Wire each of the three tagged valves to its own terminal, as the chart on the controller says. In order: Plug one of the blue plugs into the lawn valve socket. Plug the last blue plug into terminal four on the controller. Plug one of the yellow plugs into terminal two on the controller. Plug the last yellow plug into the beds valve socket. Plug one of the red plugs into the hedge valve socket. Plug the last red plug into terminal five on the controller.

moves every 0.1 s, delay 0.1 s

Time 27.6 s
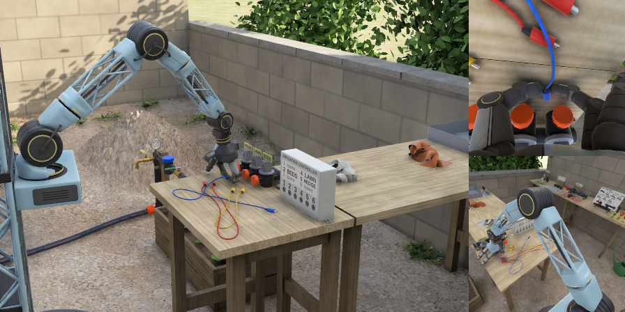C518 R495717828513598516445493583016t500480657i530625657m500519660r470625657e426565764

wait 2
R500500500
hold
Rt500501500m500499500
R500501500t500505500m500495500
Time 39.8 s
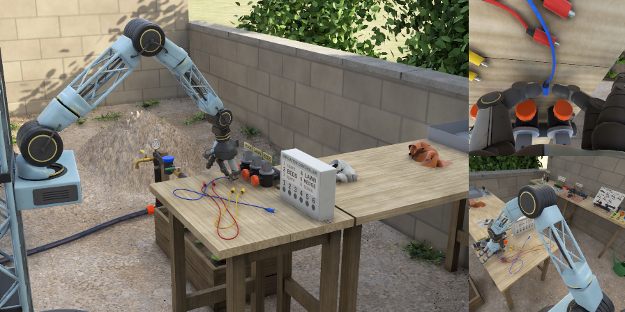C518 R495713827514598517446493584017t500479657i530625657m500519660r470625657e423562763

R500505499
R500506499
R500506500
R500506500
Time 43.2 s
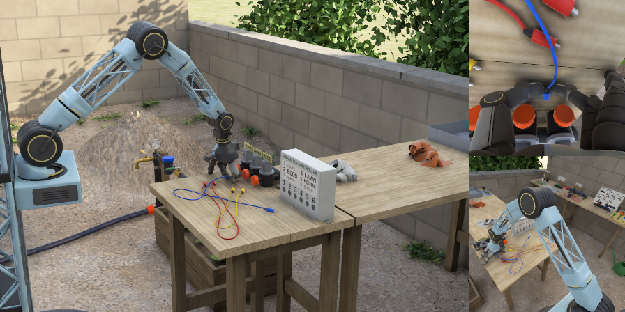C518 R495716827512598518446491584008t500483657i530610668m500514660r470602673e426565763

Rt500502499i500498501m500497498r500499500
Rt500499500i500501499m500499500r500503499
Rm500501500
Rt500499500
Rt500499500i500499501m500501500
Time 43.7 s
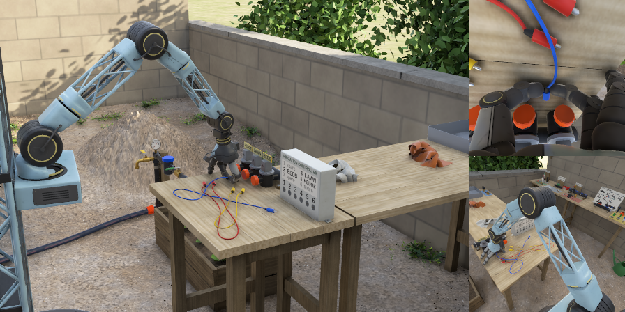C518 R495716827512598518446491584010t500482658i530612667m500516660r470603673e426565763

Rt500499500
R500499500t500499500m500500499
R500498500499500499500t500501500i500512490m500499499r500519486
Rt500505501m500495500r500522484
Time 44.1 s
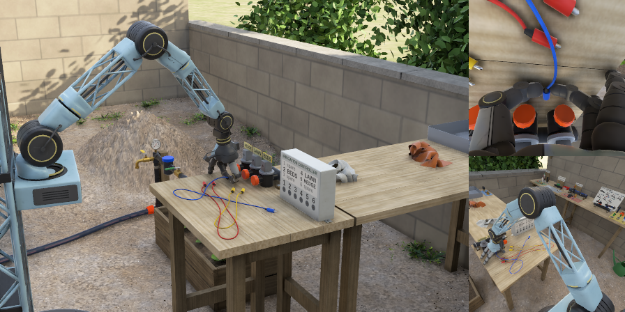C518 R495716827513598518446492584012t500481657i530612667m500516660r470603673e426564763

Ri500511491
Rt500500499m500499500
Rt500501498i500499501m500497497r500501499
Rt500503497i500494505m500493495r500495504
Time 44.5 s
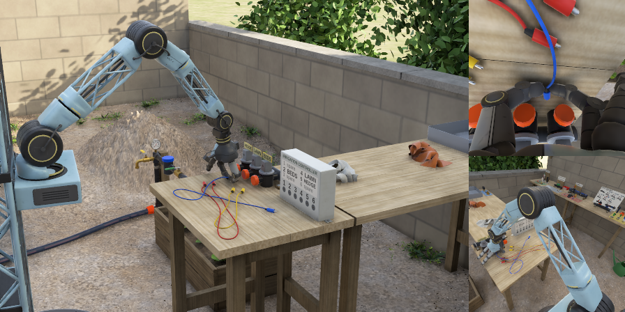C518 R495716827513598517446493584009t500483658i530625657m500515661r470624657e425564764

Rt500505498i500493506m500493496r500491507
Rt500503499i500492506m500496499
Ri500492506r500492506
Rt500503499i500492506m500496499r500492505
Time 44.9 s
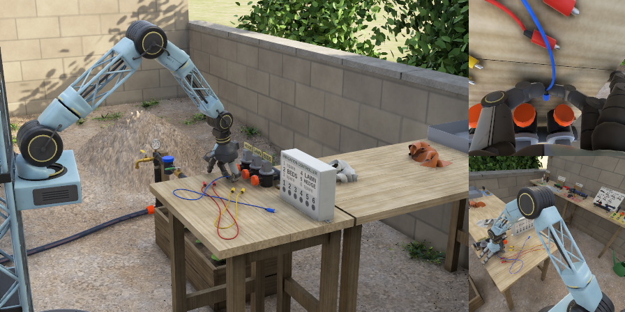C518 R495716827513598517446493584004t500485657i530616663m500512659r470616664e425564764

Ri500492505r500492505
Ri500492505r500492505
Rt500504498i500492505m500495497r500492505
Rt500505498i500492505m500493497r500492505
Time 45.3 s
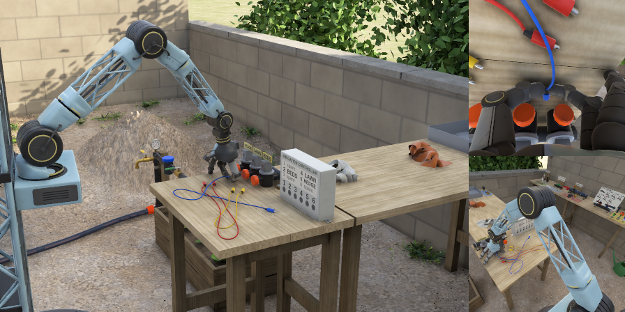C518 R495716827513598517446493584004t500485657i530610668m500512659r470607670e425564764

Ri500492505r500492504
Ri500494503m500492497r500493503
R500500500t500503498i500497502m500495497r500501500
Rt500499499i500506496m500501499r500514492
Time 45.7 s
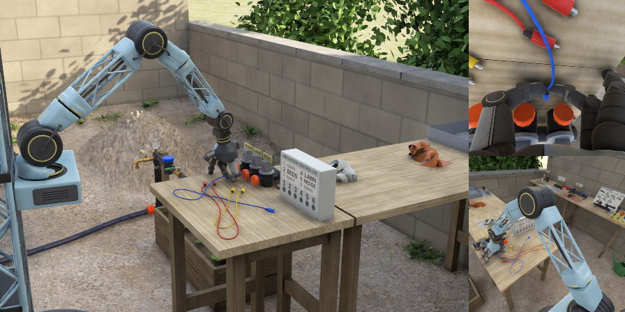C518 R495716827513598517446492584003t500485658i530607669m500511659r470597675e425564763

Rt500495500i500512492m500506501r500521487
Rt500494500m500507501r500518488
Rt500494501i500512490m500507501r500515489
R500499500t500497501m500503501
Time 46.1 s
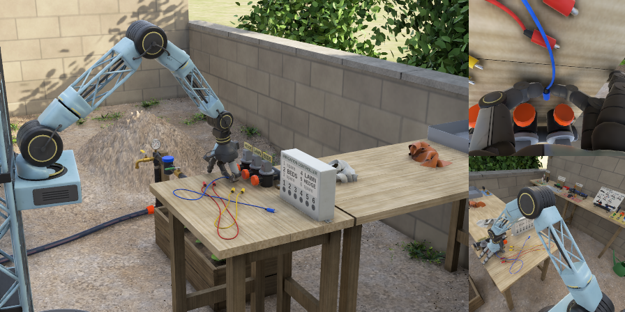C518 R495716827513598517446493584013t500481657i530618662m500517660r470618662e425564763

R500494500m500501500
R500489499
R500490499r500502498
R500495500
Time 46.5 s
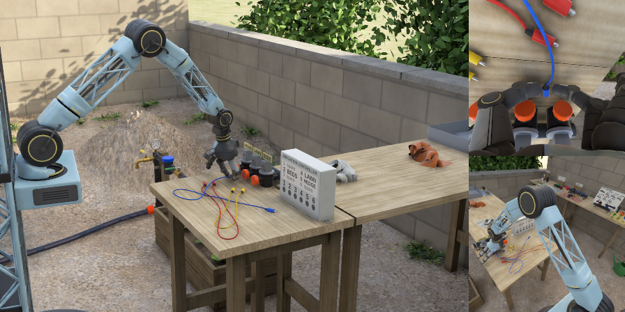C518 R495713827513598517446493584017t500479658i530624657m500519660r470623658e424563763

hold
hold
hold
R501501501499500500500
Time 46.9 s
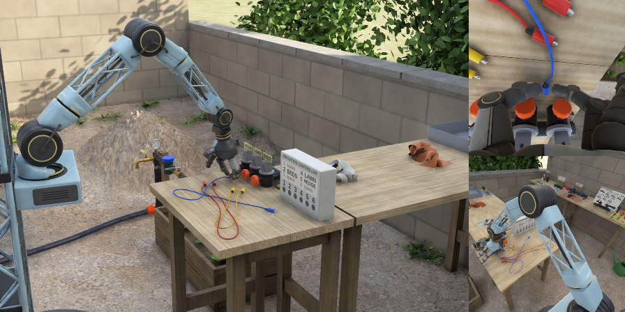C518 R495712827513598517446493584017t500479658i530624656m500519660r470623659e424562763

R502502503
R502503503
R502504500
R501505499
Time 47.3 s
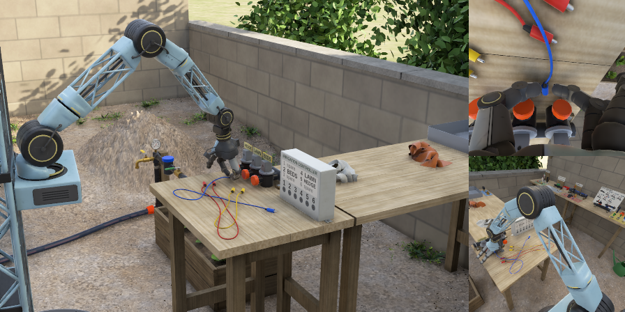C518 R496713828513598516446494584017t500479658i530624656m500519660r470623659e424563764

R500506500
R500506500
R500506500
R500506499
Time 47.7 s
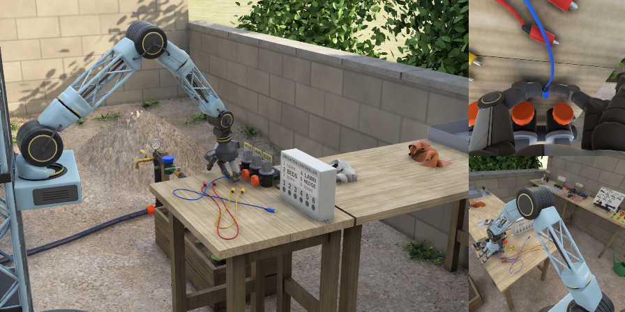C518 R496716828513598516446494584017t500479658i530624656m500519660r470623659e425564765

R500506500
R500499500
hold
hold
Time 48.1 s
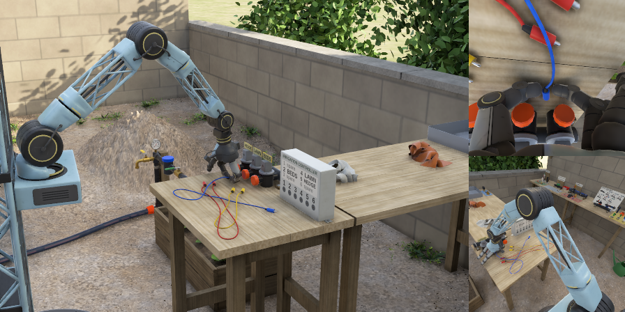C518 R496716828513598516446494584017t500479657i530624656m500519660r470623659e425565765

hold
R500500500
hold
Rt500502500m500498500r500502498
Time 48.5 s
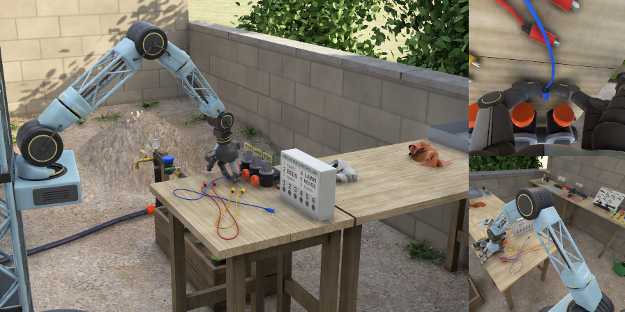C518 R496716828513598516446494584017t500479658i530624656m500519660r470623659e425565765

R499501500t500505500m500495500
hold
R500501500t500504500m500495500
Rt500499499m500499499
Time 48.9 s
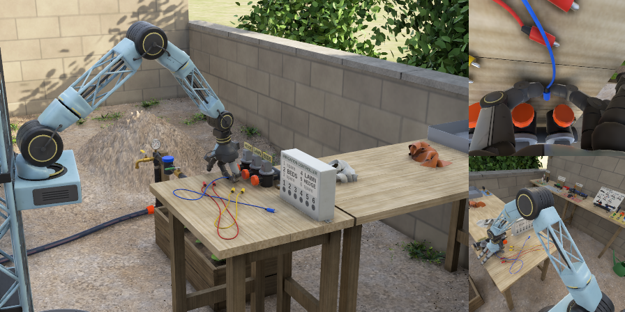C518 R496716828513598516446494584010t500482658i530624656m500516660r470622659e425565765

Rt500501498i500499501m500495497r500501499
Rt500503497i500496504m500492495r500497503
Rt500502499i500493506m500495497r500492506
Ri500492506m500497499r500492506
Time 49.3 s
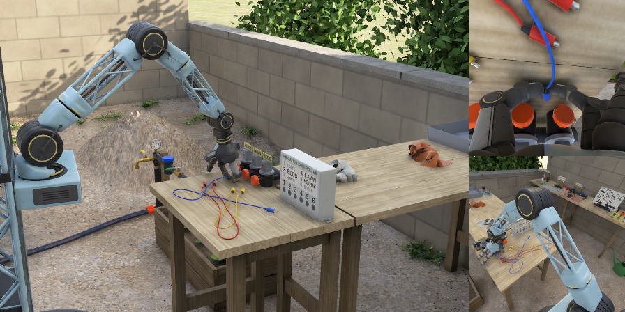C518 R496717828513598516446494584008t500482657i530623658m500514659r470620661e425565765

Ri500492506r500494505
Ri500492506r500493505
hold
Ri500492505m500496498r500497502
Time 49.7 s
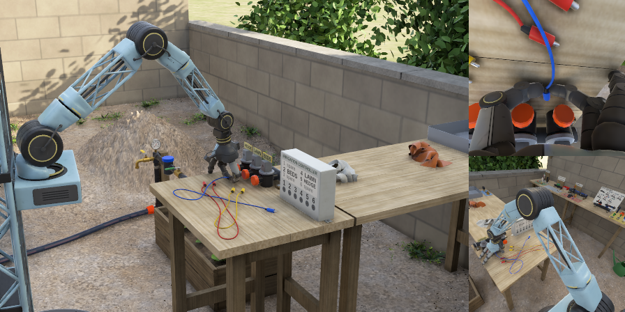C518 R496717828513598516446494584009t500482657i530616664m500514659r470612667e425565765

Rt500503499i500492505m500495498r500497502
Ri500492505m500494497r500496502
Rt500505498i500492505m500492496
Rt500505498i500492505m500492496r500496502
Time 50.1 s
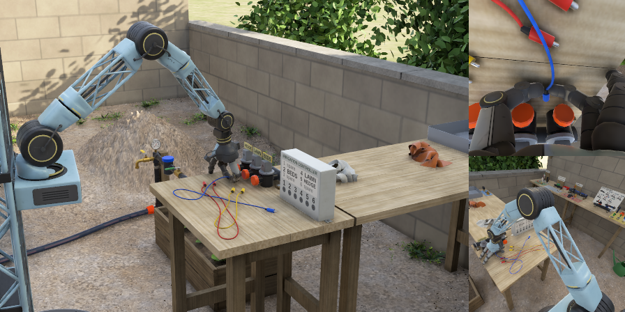C518 R496716828513598517446493584006t500483657i530613666m500513659r470607671e426565764

Rt500505498i500492505r500495503
Ri500494504m500494497r500496502
Rt500502499i500499501m500497499r500505497
Rt500498500i500504497m500503501r500515490
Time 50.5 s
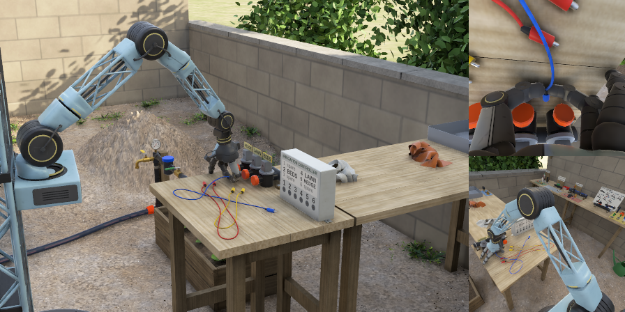C518 R496716828513598517446492584003t500485657i530612667m500511658r470601674e426565764

Rt500496501i500510493m500506502r500516489
Ri500510492m500506502r500515489
Ri500510492m500505501r500512491
R500499500t500498501i500505496m500502500
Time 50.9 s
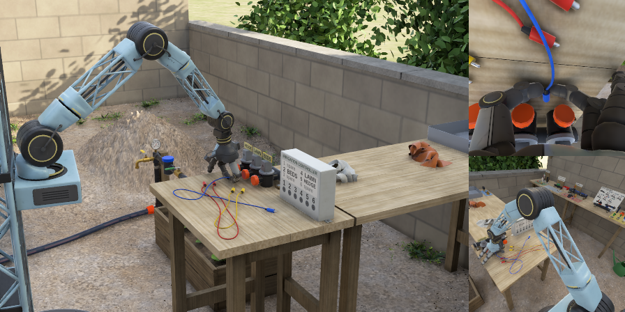C518 R496717828513598516446493584011t500482657i530621660m500516660r470619662e426565764

R501498500t500498501
R502497501
Rt500500501
hold
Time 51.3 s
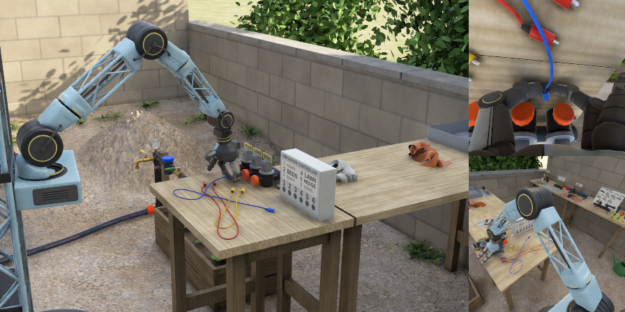C518 R496716829513598516446494584014t500480658i530625656m500518660r470623658e425565765

Rt500501500
Rt500505499m500496500
Rm500495500
Rt500505500
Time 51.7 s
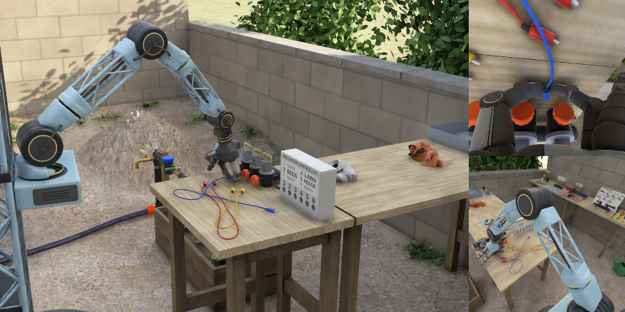C518 R496716829513598516446494584011t500482658i530625657m500516660r470623658e425565765

R500499500t500504500m500495500
Rt500499499i500499501m500499499r500501499
Rt500502498i500496503m500495497r500498501
Ri500493506m500495497r500495504
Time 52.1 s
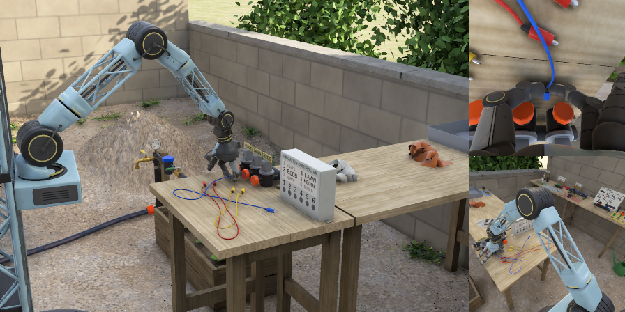C518 R496716829513598516446494584005t500485658i530625657m500513660r470623659e425565765

Ri500493506r500494505
Rt500503499i500492506m500495498r500496503
Ri500492506r500497502
Ri500492506r500498501
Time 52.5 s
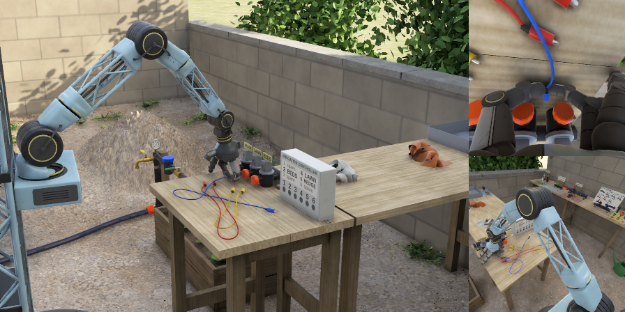C518 R496716829513598516446494584004t500485657i530615665m500512660r470613667e425565765

Ri500492505r500499500
Ri500493505m500494497r500501499
Rt500504498i500494504m500493497r500502499
Ri500493504m500492496
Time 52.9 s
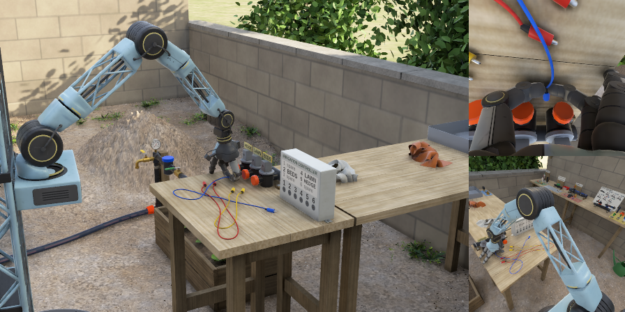C518 R496715829513598516446493584004t500485658i530610669m500512660r470605672e425565765

Rt500505498i500495503m500492496r500503498
Rt500506497i500495503m500491495
Ri500493504
R501497499500500500500
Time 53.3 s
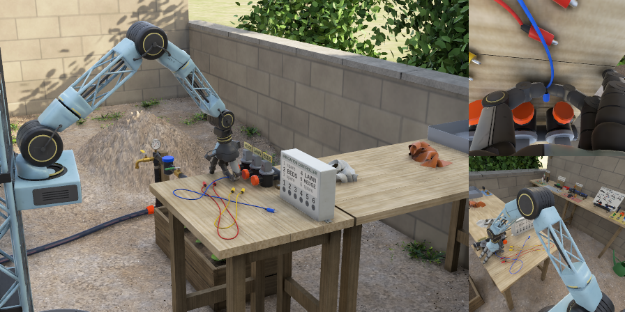C518 R496715829513598517446493584003t500486658i530609669m500511660r470606671e425565764

R502491498501501501500
R505482496503502504500i500494503
R509472495506503509500i500495502
R515467491510504513500e516500459
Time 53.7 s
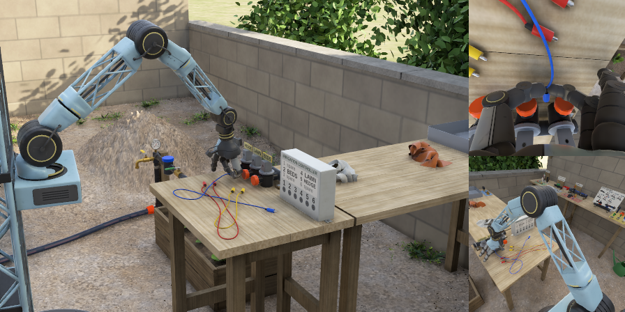C518 R497712828510598518447490584003t500486657i530602673m500511660r470606672e426564760

R519466489513505515500i500495502e519505455
R518471489513505515500
R516479490512504514500
R511490493510503510500
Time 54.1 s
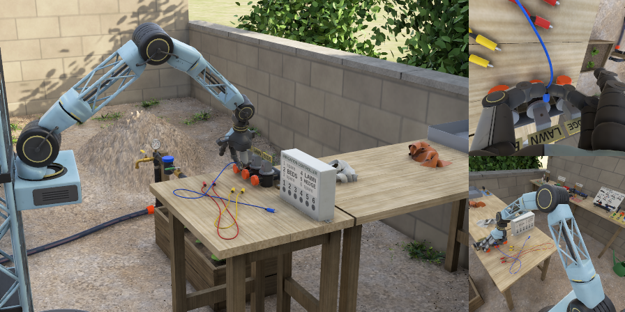C518 R504697824491593535459465584003t500486657i530596676m500511660r470606672e433565744

R507499496506502506500
R503503499503501502500
hold
hold
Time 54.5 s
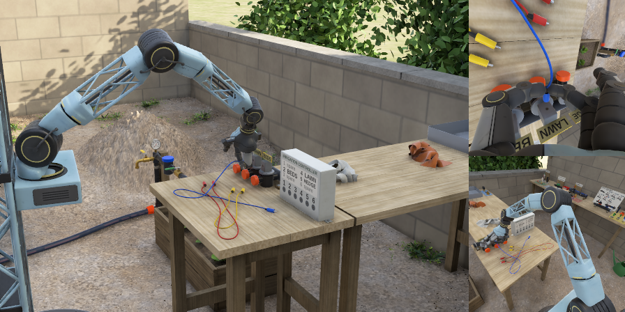C518 R506696823485590542463456582003t500486657i530595676m500511660r470606672e439569736

hold
hold
R501499500501500500500
R503498501501501499500
R504497501501502498500
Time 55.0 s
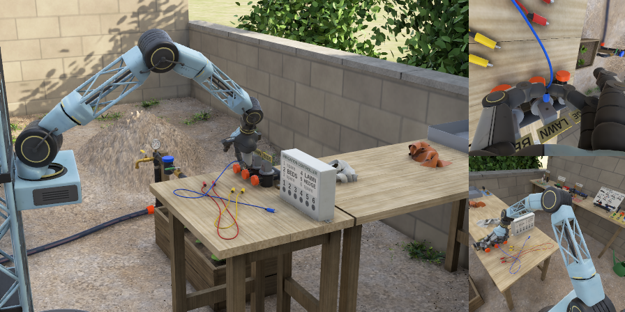C518 R506696823486589542463455582003t500486657i530595676m500511660r470606672e439570736

R504497502502502498500
R505497501502501498500
R505499501
R505500503
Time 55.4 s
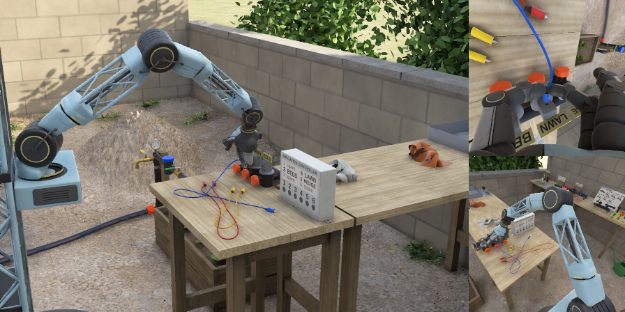C518 R508695823489589545464454581003t500486657i530595676m500511660r470606672e439569734

R504501504
R503501503
R502501503
R504501503
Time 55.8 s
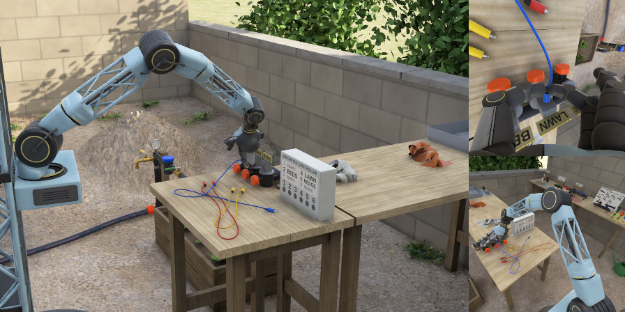C518 R510695825489589545464454581002t500486657i530595676m500511660r470606672e439570735

R506501503
R507500504
R507500504
R509500505
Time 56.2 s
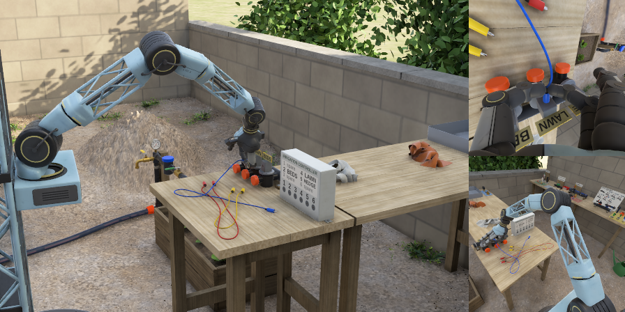C518 R511696825489589545464454581002t500486657i530595676m500511660r470606672e440572736

R509500505
R510499505
R500500500
R500499500
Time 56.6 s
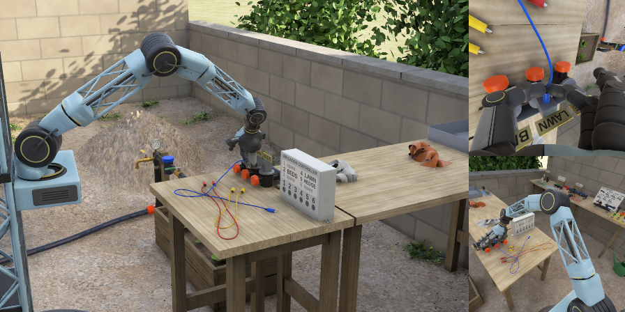C518 R512696826489589545464454581002t500486657i530595676m500511659r470606672e441573737

hold
hold
hold
hold
R500498499
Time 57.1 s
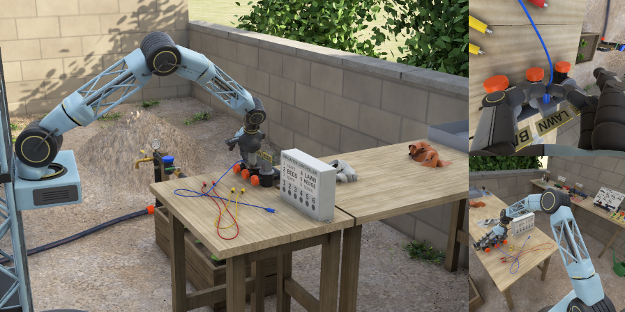C518 R512696826489589545464454581002t500486657i530595676m500511660r470606672e441572736

R499498499
hold
hold
Rt500505498i500502499m500492496r500504497
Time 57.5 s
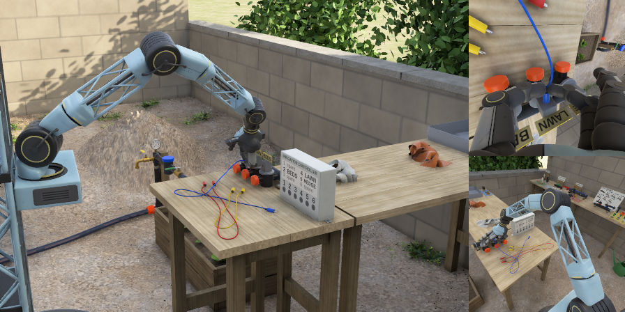C518 R511696826489589545464454581002t500486657i530595676m500511660r470606672e440572736

Rt500500499i500514493m500498498r500505496
R500499500t500495500i500517491m500505500r500513490
Rt500494500i500521487m500508500r500514490
Rt500494500i500516489m500508500
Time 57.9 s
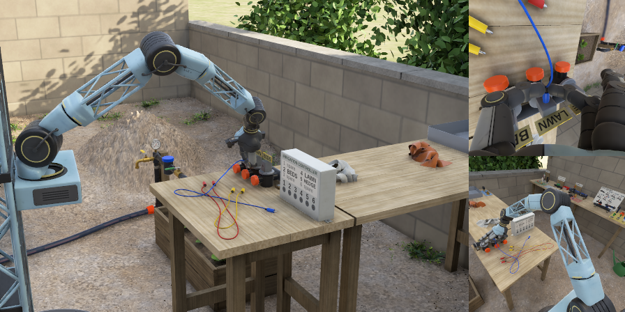C518 R511696826489589545464454581006t500484657i530609669m500513660r470609670e440572736

Ri500512491m500505500r500508494
R500499499t500499500i500507494m500501500r500505496
R500492497t500498500m500501500r500505495
R500483493499501500500r500505495
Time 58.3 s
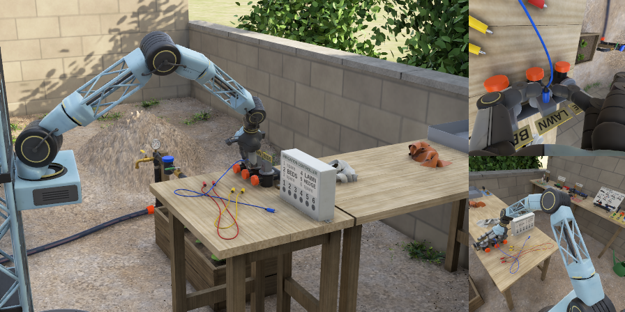C518 R511695826489589545464454581017t500479657i530623658m500519660r470619662e440572736

R501474478497505498500r500505496
R501471462495510496500t500499501r500503497
R503474447493513494500
R503483439492513494500r500505496
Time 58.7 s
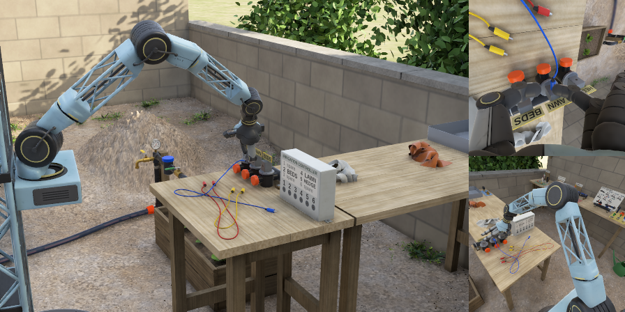C518 R512685814497591542471460587019t500478658i530625657m500520660r470620661e433562733

R505493434491514495500r500505496
R506499433491514495500
R507505434491514496500r500504496
R509512435490514496500r500502498
